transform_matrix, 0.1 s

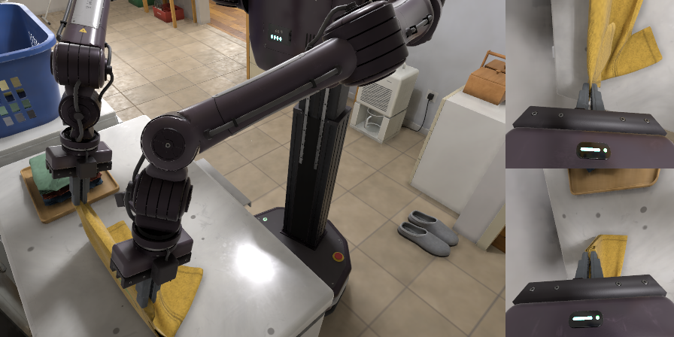R 626 -228 137, 32 -9 -95, -91 24 -33, 4. L 701 59 137, 31 -9 -95, -91 24 -33, 4. Base. Camera 837 362 665, -62 -42 -66, -56 83 0
right matrix: -0.256 -0.914 0.315 0.626 -0.967 0.241 -0.086 -0.228 0.002 -0.327 -0.945 0.137; gripper: 0.004
left matrix: -0.257 -0.914 0.315 0.701 -0.966 0.242 -0.087 0.059 0.003 -0.326 -0.945 0.137; gripper: 0.004
base: 0.000 0.000 0.000

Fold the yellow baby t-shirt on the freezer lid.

right matrix: -0.256 -0.912 0.321 0.625 -0.967 0.240 -0.087 -0.228 0.002 -0.333 -0.943 0.136; gripper: 0.000
left matrix: -0.257 -0.912 0.320 0.700 -0.966 0.242 -0.087 0.059 0.002 -0.332 -0.943 0.135; gripper: 0.000
